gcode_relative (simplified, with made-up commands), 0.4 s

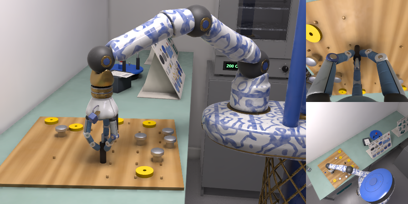R 515 404 66, 0 0 -100, 86 -50 0, 15, tips 0 -15 147, 13 8 147, -13 8 147. Base. Camera 256 1370 530, 11 -94 -32, -99 -13 2

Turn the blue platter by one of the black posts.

G91 G1 X0.0 Y0.0 Z0.0 A0.0 B0.0 C0.0 S0.0
M100 (thumb) 0.0 1.1 0.2
M100 (index) -2.5 -1.3 -1.1
M100 (middle) 0.8 -2.0 -0.8
